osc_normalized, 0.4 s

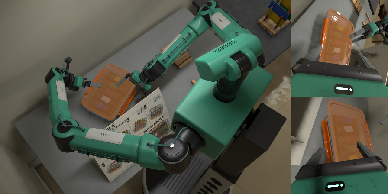R 487 -13 104, 39 58 -71, 83 11 55, 110. L 629 96 184, -41 -56 -72, -82 -12 56, 110. Base. Camera -10 584 1749, 22 -35 -91, -80 -60 3

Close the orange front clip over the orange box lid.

[0.081, 0.022, -0.151, 0.000, 0.000, 0.000, -1.00, -0.021, 0.271, 0.384, 0.000, 0.000, 0.000, -0.99, 0.000, 0.000, 0.000]
